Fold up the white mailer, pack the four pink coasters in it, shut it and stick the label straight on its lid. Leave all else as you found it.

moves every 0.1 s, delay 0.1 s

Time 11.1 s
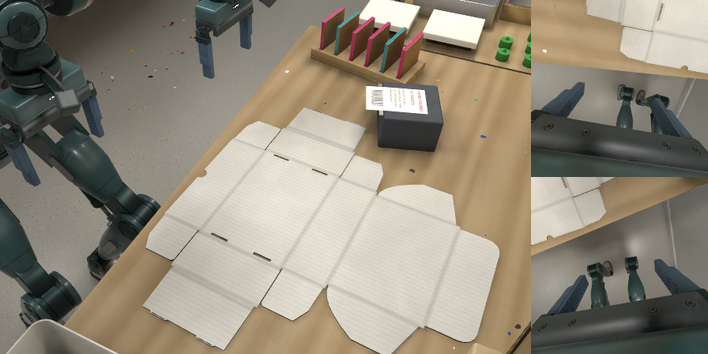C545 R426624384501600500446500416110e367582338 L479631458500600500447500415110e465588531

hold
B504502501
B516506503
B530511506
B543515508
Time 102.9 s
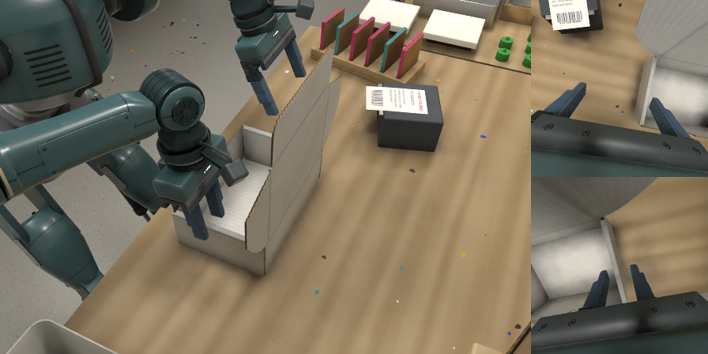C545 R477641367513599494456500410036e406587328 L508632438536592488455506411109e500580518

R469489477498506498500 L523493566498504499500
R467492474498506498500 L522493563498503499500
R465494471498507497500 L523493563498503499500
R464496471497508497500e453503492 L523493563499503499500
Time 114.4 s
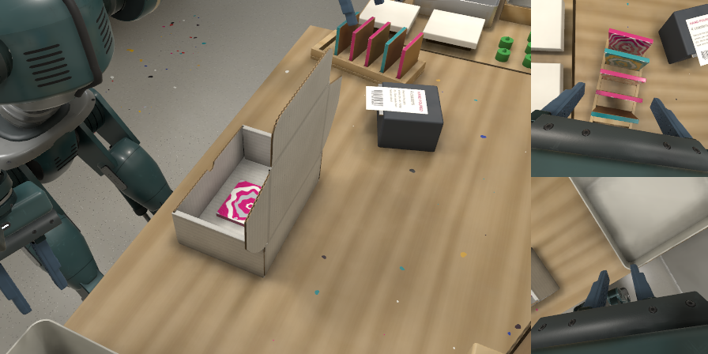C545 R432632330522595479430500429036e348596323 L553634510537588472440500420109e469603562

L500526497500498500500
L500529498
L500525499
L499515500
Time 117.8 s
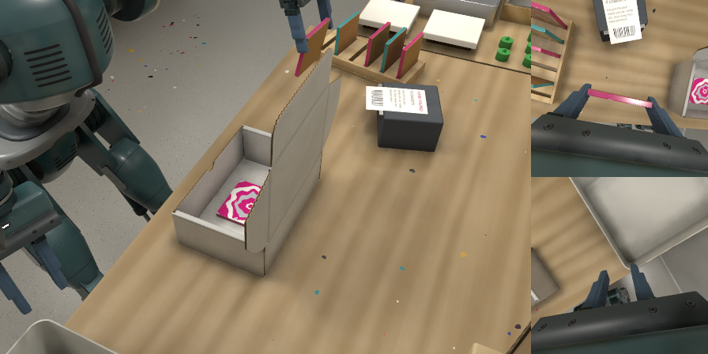C545 R432632330522595479430500429036e348596323 L518623461524596485449499414090e491588540

L470502444503497505500e521480442
L472502443502498506500e516484440
L475501441502498505500e511485436
L476500440503498505500
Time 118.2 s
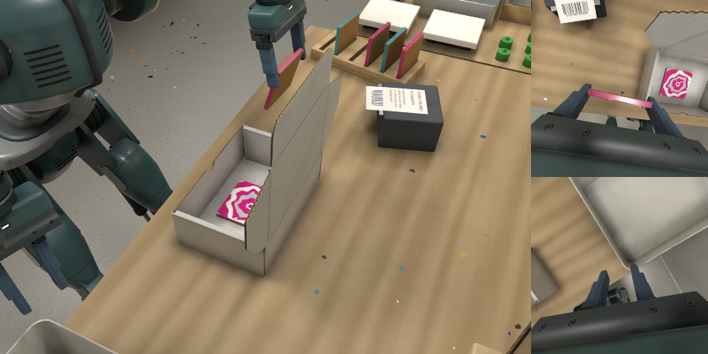C545 R432632330522595479430500429036e348596323 L505625436516598490452499412090e500580516

L476500440503497505500
L477501441502497504500
L479505445501498504500e491500442
L482512452501499504500e489503450
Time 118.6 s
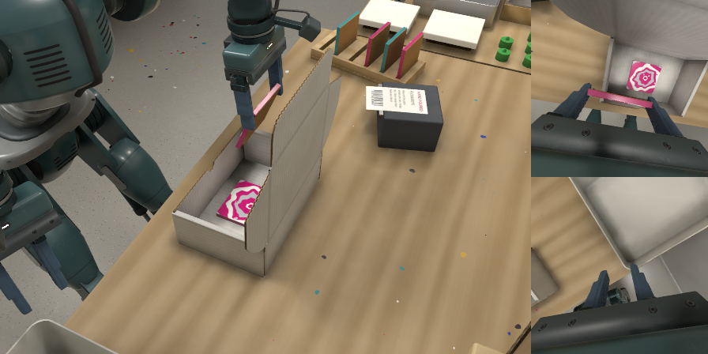C545 R432632330522595479430500429036e348596323 L494625409509600496456500410090e501576486

L489527468501499502500e494512467
L495539484500499501500e500518483
L499539495
L501530499
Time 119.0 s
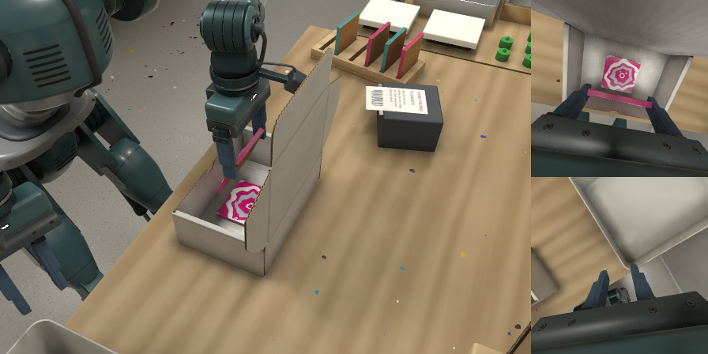C545 R432632330522595479430500429036e348596323 L489636395505600498458500409090e499581470

L502522500
L503514499
L508510496499501498500
L513511494499501497500
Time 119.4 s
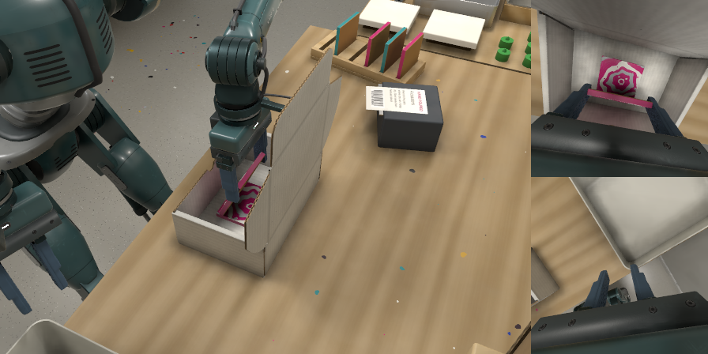C545 R432632330522595479430500429036e348596323 L489647394505600497458500409090e500586469

L514514494499500497500
L513517495498500496500
L510518496498500495500
L508519497498500496500e500505497
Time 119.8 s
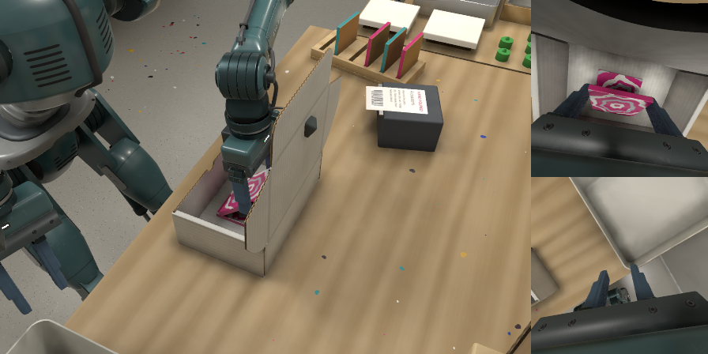C545 R432632330522595479430500429036e348596323 L495652391509599495457500410090e500589468

L506520498498500496500
L504519498
L501512499499500498500
hold
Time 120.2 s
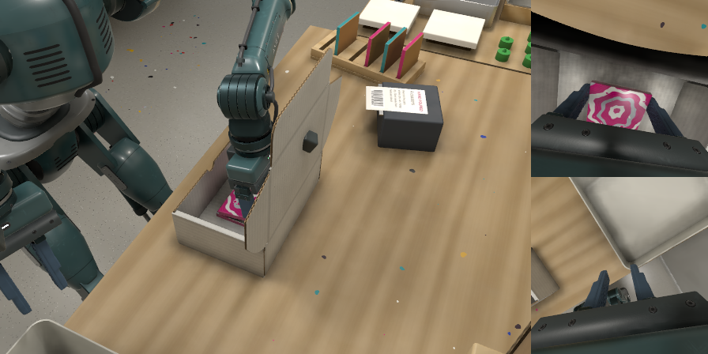C545 R432632330522595479430500429036e348596323 L497660390514599493457500410090e500592467

hold
hold
L500501500500500500519
hold
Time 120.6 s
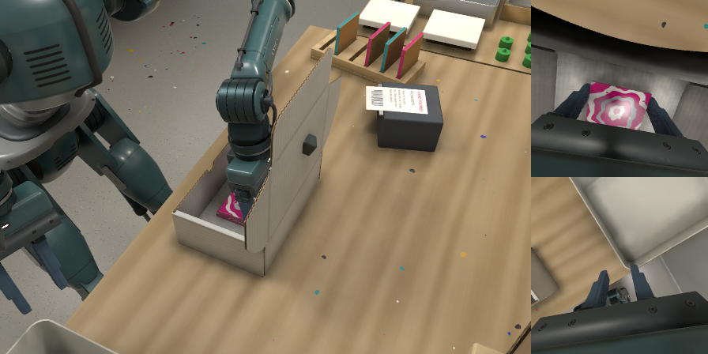C545 R432632330522595479430500429036e348596323 L498661390515599493458500409090e500592467

hold
hold
hold
hold
L498492501
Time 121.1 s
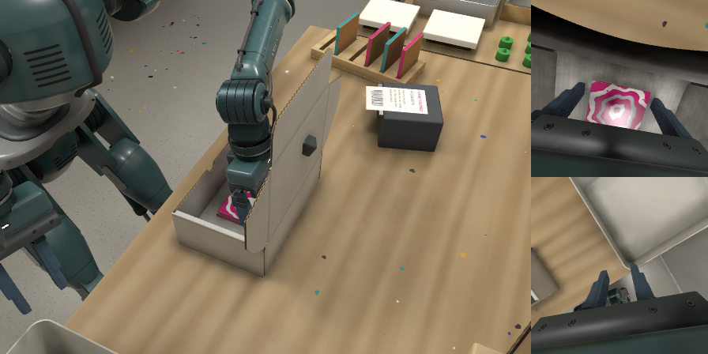C545 R432632330522595479430500429036e348596323 L497661390515599493458500409109e500592467

L494478503
L490464506
L487453510e498473511
L491453519500501499500e500472520
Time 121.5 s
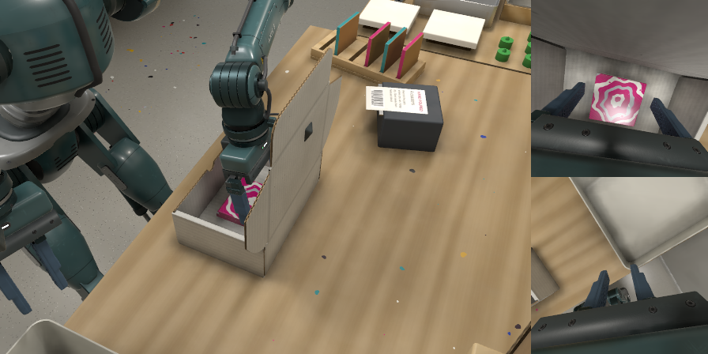C545 R432632330522595479430500429036e348596323 L495652391516598492457500410109e500588469

L499459530e503476532
L508471542499501498500
L516480552498502497500
L521486558498503497500
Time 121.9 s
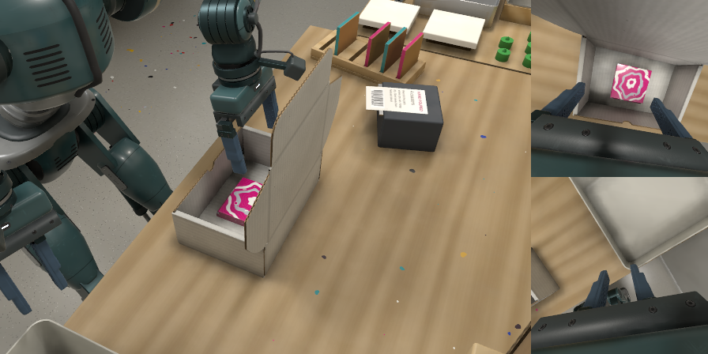C545 R432632330522595479430500429036e348596323 L494635404518598491456500410109e501577482

L523488559498503497500
L523488560499502497500e494504568
L524488559499502497500e488506566
L526489558499503497500
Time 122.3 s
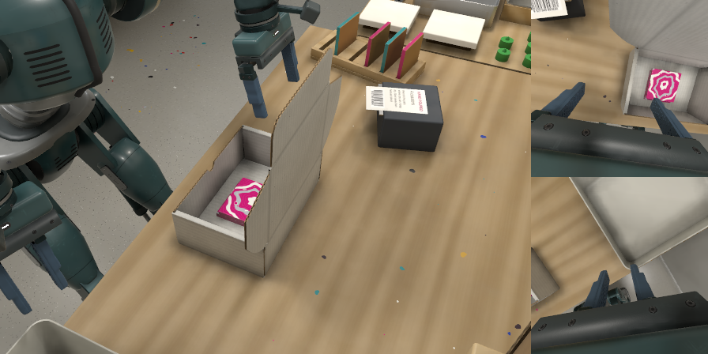C545 R432632330522595479430500429036e348596323 L503628430523596486452499412109e501578512

L530491556498503497500
L535494553498503496500
L540496550499502496500
L544498549499502496500
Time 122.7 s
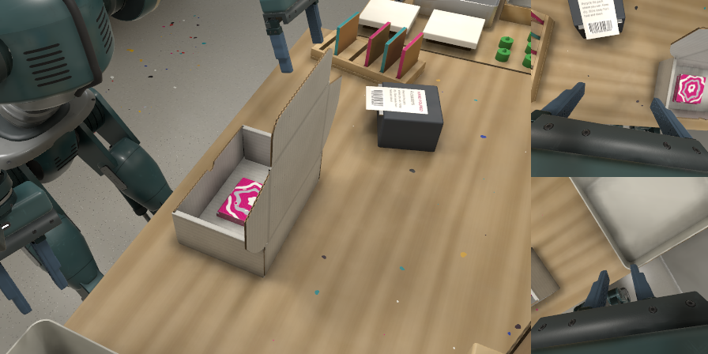C545 R432632330522595479430500429036e348596323 L516624454527595482448498414109e492586538

L545499548498503496500
L545499548498503496500
L545498547498503496500
L544498547498503496500
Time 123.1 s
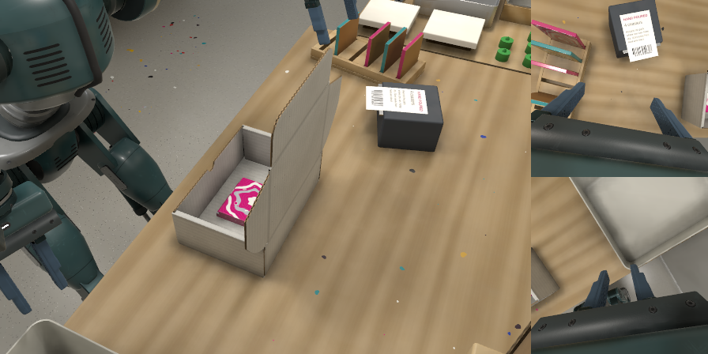C545 R432632330522595479430500429036e348596323 L535623476531592478445499417109e483594551

L544498546498502495500
L542502544499502495500
L536509538499502496500
L525519526499502497500
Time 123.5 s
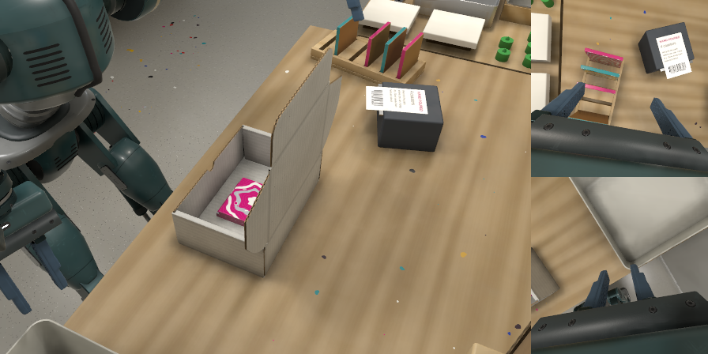C545 R432632330522595479430500429036e348596323 L554623497536590473441499419109e479598556

L512528512
L503525502
L500512499
L499503499
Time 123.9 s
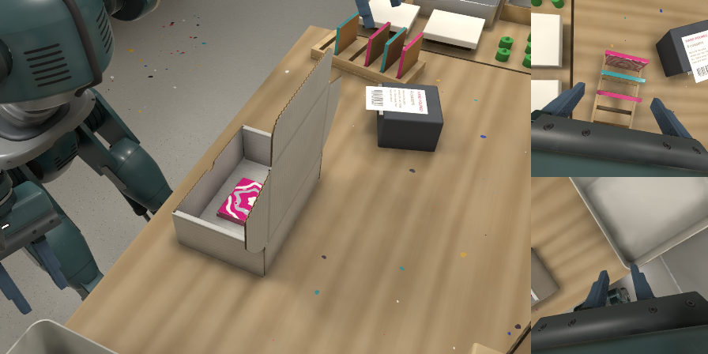C545 R432632330522595479430500429036e348596323 L561633504537588472440500420109e477600557

hold
hold
hold
L500513498500499500500
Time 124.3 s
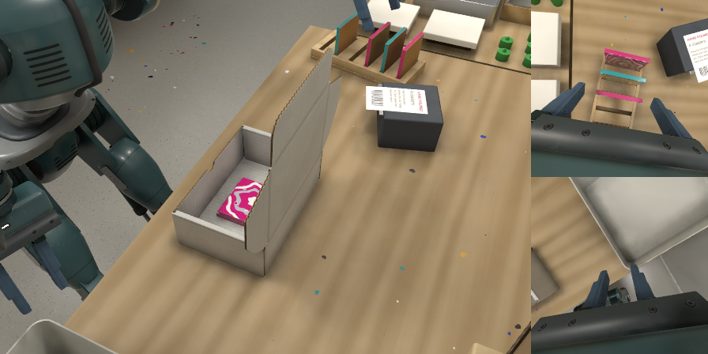C545 R432632330522595479430500429036e348596323 L561634504538588472440500420109e477600557

L500526497500498500500
L500530498
L500525499
L500514500
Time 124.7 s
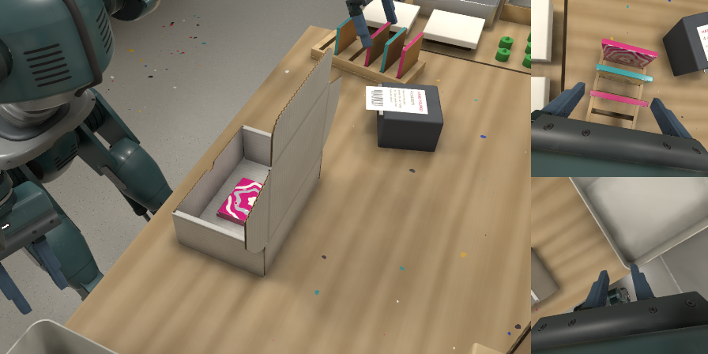C545 R432632330522595479430500429036e348596323 L561644503538588473441500419109e476601557

hold
L500500500
hold
L500500500500500500460
L500500500500500500460
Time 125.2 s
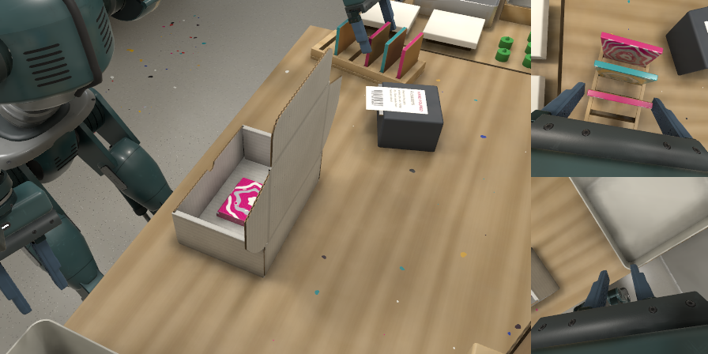C545 R432632330522595479430500429036e348596323 L561646503538588473441500419108e476601558

L500500500500500500460
L500500500500500500460
L500500500500500500490
L500500500500500500490
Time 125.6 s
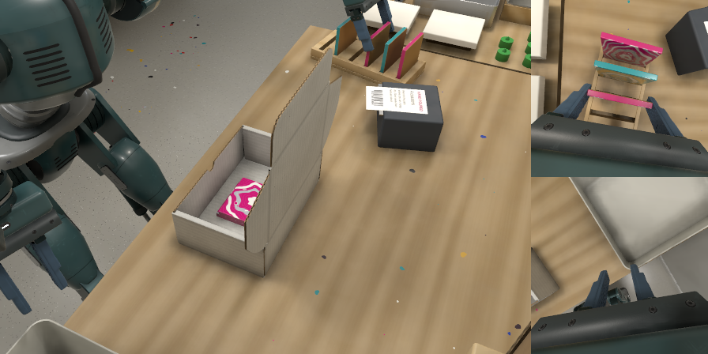C545 R432632330522595479430500429036e348596323 L561646503538588472441500419090e476601558

L500500500500500500490
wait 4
L500488500500500500505
L500475500
L500460499
L499452498
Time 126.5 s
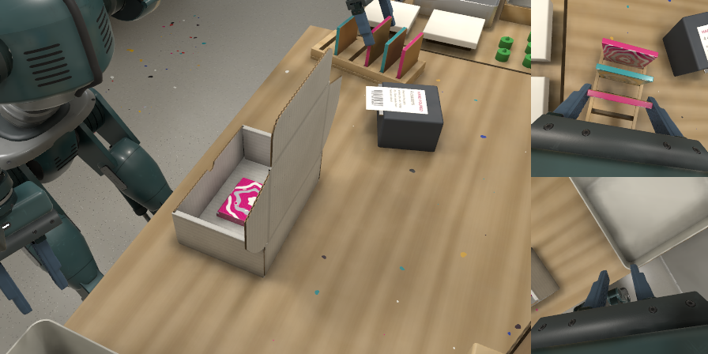C545 R432632330522595479430500429036e348596323 L561641503538588472441500419090e476601557

L492453491501499501500
L484461482501499502500
L474477472502499503500
L465491463502498504500
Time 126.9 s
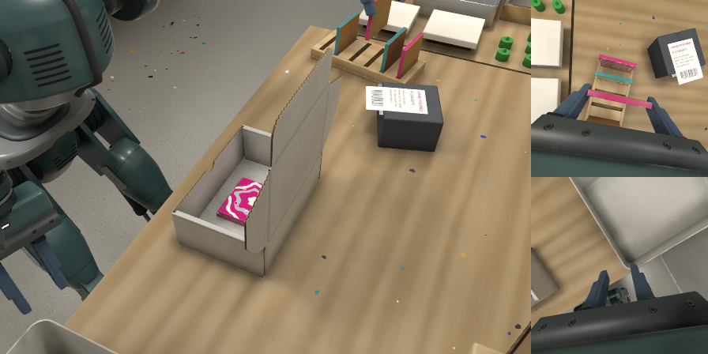C545 R432632330522595479430500429036e348596323 L557622499537589474442500418090e479598555

L459500457503497505500e508491491
L456505454503498506500
L455505454503498506500
L454507453503498506500
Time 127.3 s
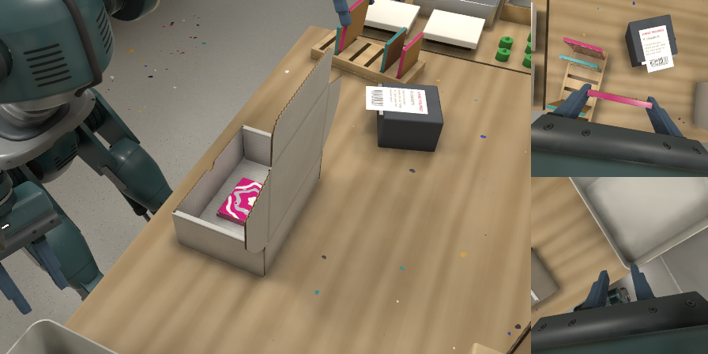C545 R432632330522595479430500429036e348596323 L540621481532592479445500416090e483595551

L456506454503498506500
L455505453503497506500e521485469
L458504452503497506500e522483461
L462504450502498506500e522484454
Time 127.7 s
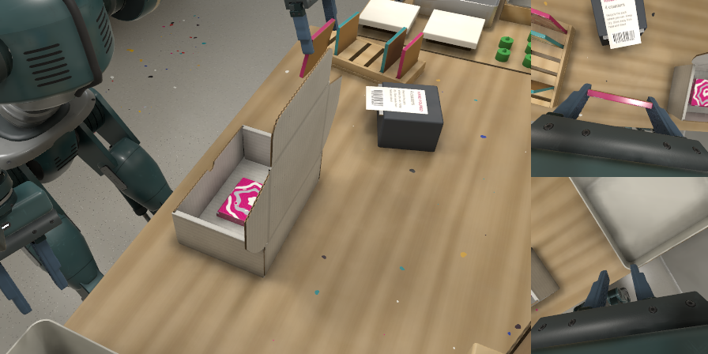C545 R432632330522595479430500429036e348596323 L521623460524596485449500414090e492590539

L467503447502498506500e520484448
L471502445503497505500
L475501443503497505500
L477500441502498505500
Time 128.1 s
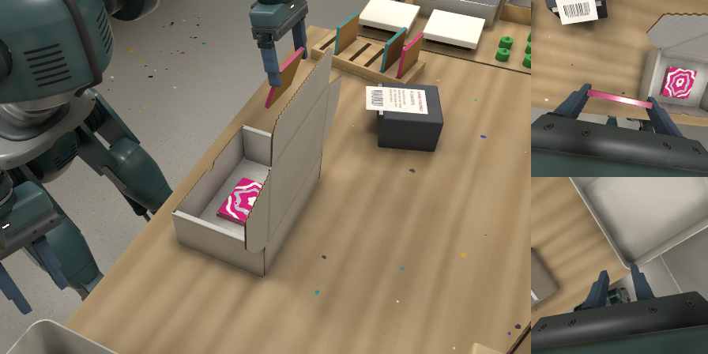C545 R432632330522595479430500429036e348596323 L506625437516598491452500412090e501582516

L477500440502498505500e501491435
L478501441502498504500e495493436
L479503443502498504500e490496438
L481509448502498504500e488502445
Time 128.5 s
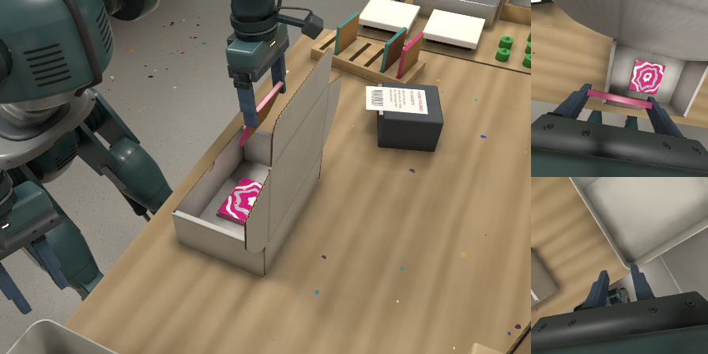C545 R432632330522595479430500429036e348596323 L496625411509599495455500410090e502579487

L487522464e492510464
L494535481500500501500e498516481
L499536493
L500531498
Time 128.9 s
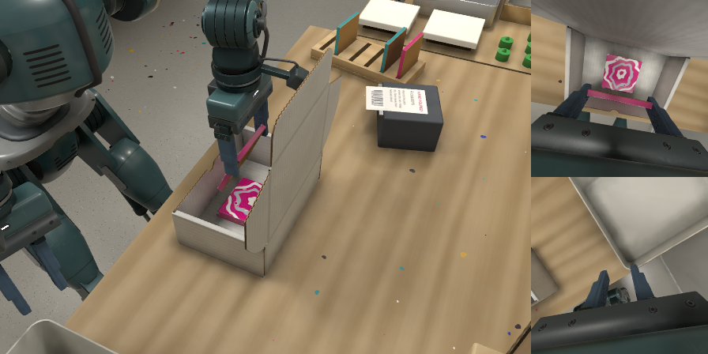C545 R432632330522595479430500429036e348596323 L489634394505600498457500410090e499582469

L501521500
L503514500
L509510497499500498500
L513511494498500497500
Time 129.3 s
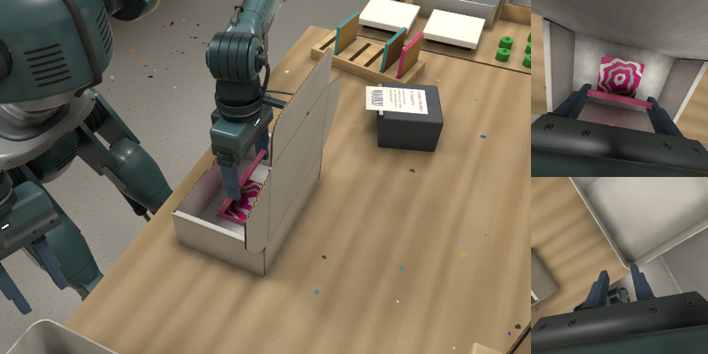C545 R432632330522595479430500429036e348596323 L490645393505600498457500410090e500588469

L514514494498500497500
L512517495499500496500
L510518495498500496500
L508520496498500496500
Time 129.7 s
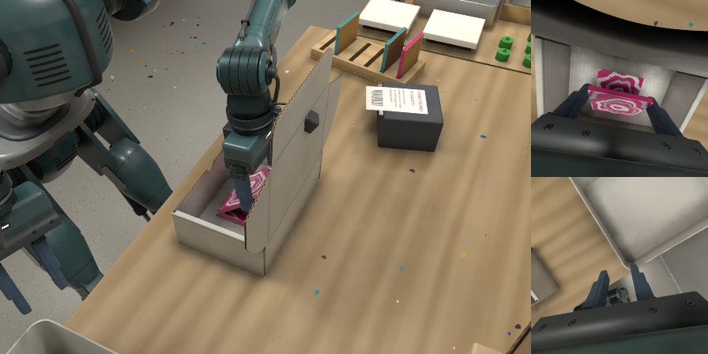C545 R432632330522595479430500429036e348596323 L495650391509599495457500410090e500590468

L506519498498500496500
L504518499498500497500e500504498
L502512499499500498500e500501500
hold
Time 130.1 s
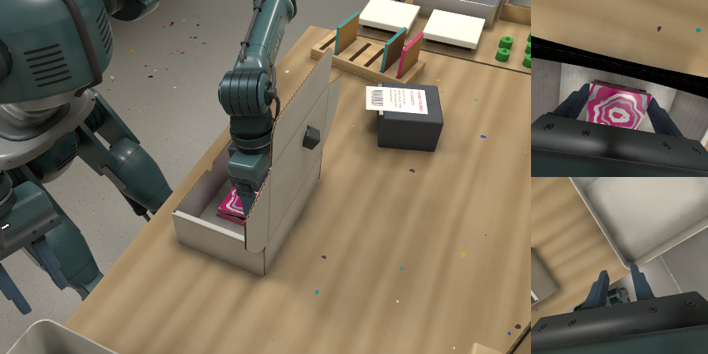C545 R432632330522595479430500429036e348596323 L498658390514599493458499409090e501594467

hold
hold
L500502500500501500519
hold
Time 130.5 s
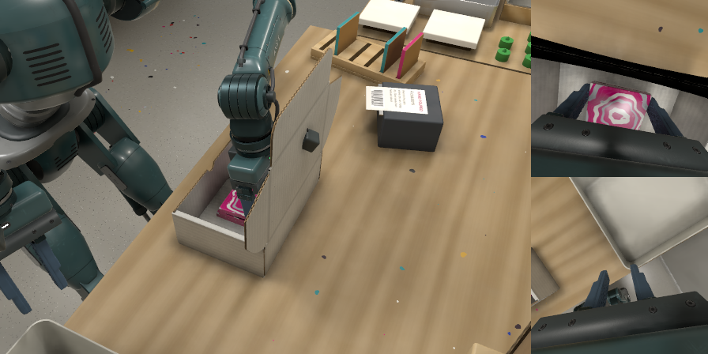C545 R432632330522595479430500429036e348596323 L498659390515599493458500409090e501594467

hold
hold
L499499501
L495485502
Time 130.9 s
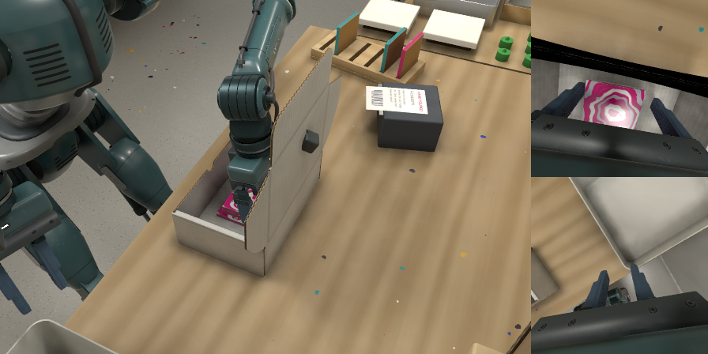C545 R432632330522595479430500429036e348596323 L498659390515599493457500410109e501594467

L490470505
L486458510
L487453517
L495459529499501499500e504477529
